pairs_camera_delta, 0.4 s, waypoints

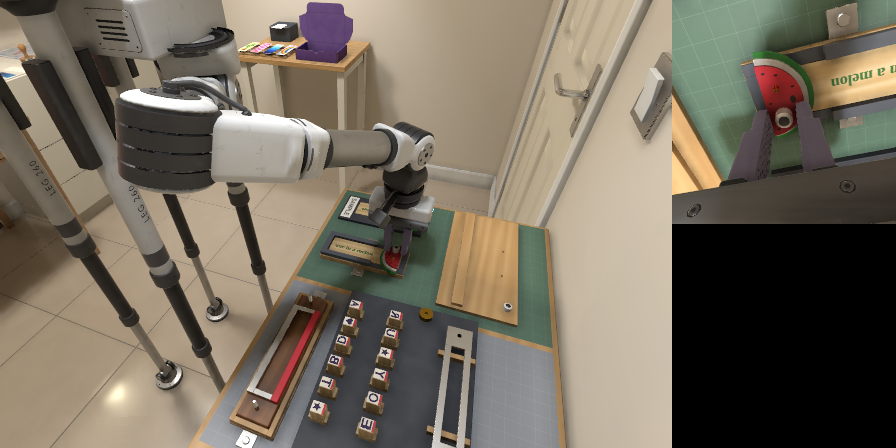R 121 44 732, 2 75 66, -93 -22 29, 22. Base. Camera 563, -3 -75 -66

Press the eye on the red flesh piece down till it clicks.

position x=+0 y=-7 z=-6 | base forward=+0 left=+0 turn_left=+0.0
